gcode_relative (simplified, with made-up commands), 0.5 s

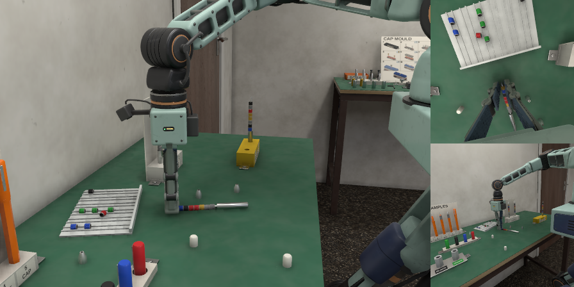R 506 61 22, 1 0 -100, 27 -96 1, 14. Base. Camera 298 717 340, 18 -94 -29, -98 -18 0

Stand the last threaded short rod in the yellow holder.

G91 G1 X-7.0 Y-2.8 Z29.9 A-0.8 B3.5 C0.0 S21.3
